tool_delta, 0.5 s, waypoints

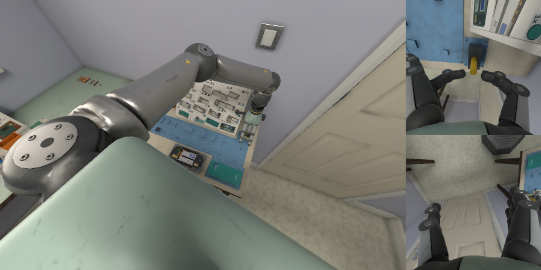R 519 289 0, 0 100 0, -84 0 55, 126, tips 0 -75 145, 23 74 147, 0 74 147, -23 74 147. L 257 634 431, 4 100 -5, 39 3 92, 26, tips 0 23 129, 23 -100 132, 0 -21 131, -23 -102 129. Base. Head 33 58. Camera 1502, 0 85 53, 100 0 0

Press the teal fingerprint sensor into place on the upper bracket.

R500500500500500500500 L539436479500500517488t500495500i500496496m500507500r500501501 B500500500
